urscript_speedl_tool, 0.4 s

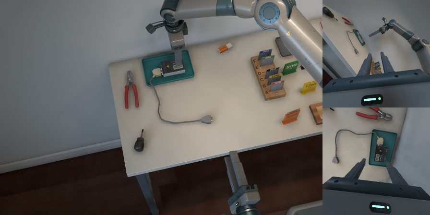R -54 1332 930, -1 100 2, -19 -2 98, 81. L 119 1296 487, -19 2 98, 30 -95 7, 34. Camera 1473, -7 88 46, 100 8 0

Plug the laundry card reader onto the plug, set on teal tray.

speedl(in_tool([-0.006, -0.005, -0.016, 0.00, 0.00, 0.00]), a=5) # right
rq_move(93) # right
speedl(in_tool([0.000, 0.000, 0.000, 0.00, 0.00, 0.00]), a=5) # left
rq_move(188) # left
